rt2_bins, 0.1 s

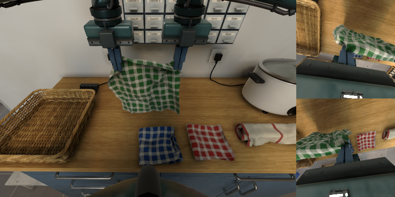R 470 -91 1175, 7 1 -100, -1 -100 -1, 2. L 469 94 1172, 8 0 -100, 0 -100 0, 1. Base. Head 0 42. Camera 113 0 1358, 74 0 -67, 0 -100 0

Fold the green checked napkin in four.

0 127 128 135 128 123 128 255 127 128 135 129 124 128 255 128 128 128 128 128
